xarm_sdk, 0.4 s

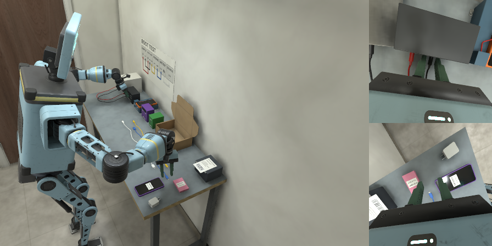R 421 -501 966, -7 -26 -96, -96 27 0, 36. L 576 460 907, 36 -1 -93, -1 -100 0, 22. Base. Camera -29 -1261 1907, 47 67 -57, 85 -53 7
right.set_servo_cartesian([421.3, -501.3, 966.0, -180.0, -15.5, -105.6])
right.set_gripper_position(282)
left.set_servo_cartesian([576.2, 459.7, 907.2, 179.8, -21.1, -0.6])
left.set_gripper_position(169)
base.move(0.0, 0.0, 0.0)

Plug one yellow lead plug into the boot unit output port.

right.set_servo_cartesian([421.4, -501.3, 966.1, -179.9, -15.5, -105.6])
left.set_servo_cartesian([565.9, 459.7, 940.1, 179.8, -21.1, -0.6])
